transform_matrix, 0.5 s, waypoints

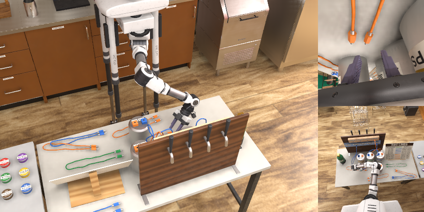R 724 53 814, 21 -63 -75, 95 31 1, 42. Base. Camera 2010 -556 2450, -66 26 -71, 36 93 1
matrix: -0.227 0.951 0.211 0.724 0.714 0.310 -0.628 0.053 -0.662 0.008 -0.749 0.814; gripper: 0.042
base: 0.000 0.000 0.000

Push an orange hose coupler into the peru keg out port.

matrix: 0.049 0.997 0.066 0.731 0.972 -0.032 -0.232 0.033 -0.229 0.076 -0.970 0.814; gripper: 0.036
